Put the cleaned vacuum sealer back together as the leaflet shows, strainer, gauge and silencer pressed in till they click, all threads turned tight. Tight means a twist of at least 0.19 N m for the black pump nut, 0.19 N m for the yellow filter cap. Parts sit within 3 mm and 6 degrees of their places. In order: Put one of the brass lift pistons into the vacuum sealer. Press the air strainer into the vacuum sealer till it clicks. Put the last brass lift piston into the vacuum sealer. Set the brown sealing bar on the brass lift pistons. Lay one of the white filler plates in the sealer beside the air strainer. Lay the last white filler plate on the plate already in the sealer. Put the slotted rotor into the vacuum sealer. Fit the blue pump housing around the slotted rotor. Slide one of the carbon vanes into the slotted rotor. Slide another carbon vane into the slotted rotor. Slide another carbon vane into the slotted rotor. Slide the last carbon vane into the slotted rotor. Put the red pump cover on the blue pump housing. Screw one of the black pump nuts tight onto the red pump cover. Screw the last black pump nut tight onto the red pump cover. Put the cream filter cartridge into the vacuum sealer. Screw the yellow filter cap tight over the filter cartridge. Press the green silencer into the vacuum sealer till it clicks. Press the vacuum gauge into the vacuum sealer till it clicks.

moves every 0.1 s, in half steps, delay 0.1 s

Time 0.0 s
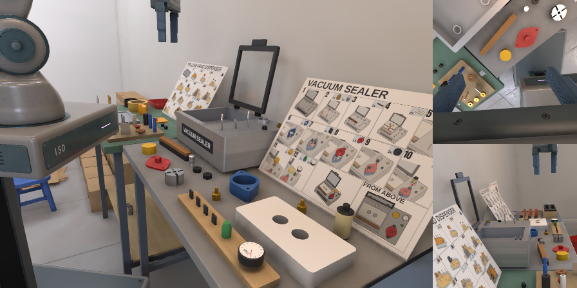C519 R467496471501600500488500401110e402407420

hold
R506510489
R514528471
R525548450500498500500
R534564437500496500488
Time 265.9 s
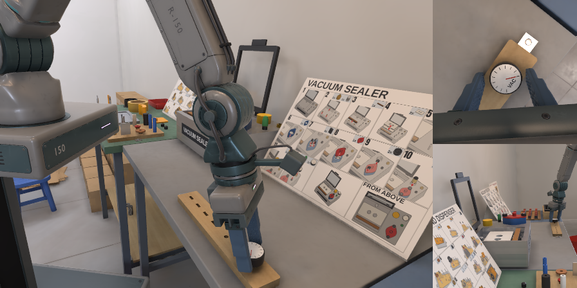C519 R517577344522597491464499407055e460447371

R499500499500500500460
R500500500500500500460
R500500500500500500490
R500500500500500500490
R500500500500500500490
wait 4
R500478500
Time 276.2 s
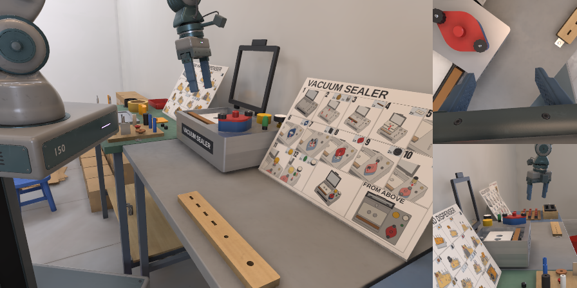C519 R493526445522597491463500407080e419410427

hold
hold
hold
hold
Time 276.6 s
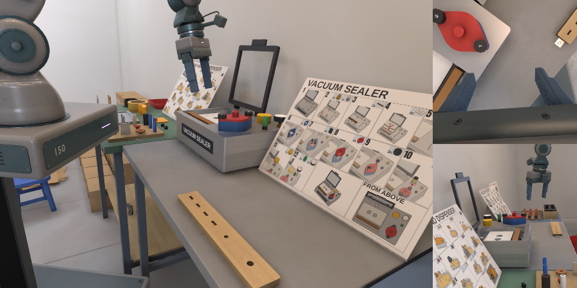C519 R493526445522597491463500407080e419411428

hold
hold
hold
hold
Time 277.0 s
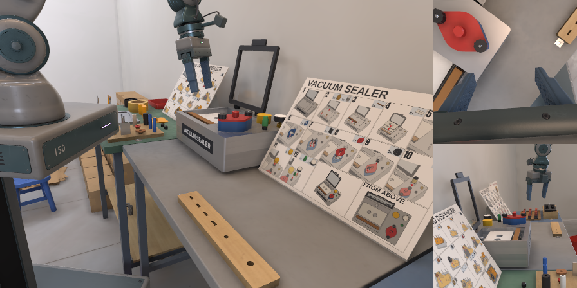C519 R493526445522597491463499407080e419411428

done
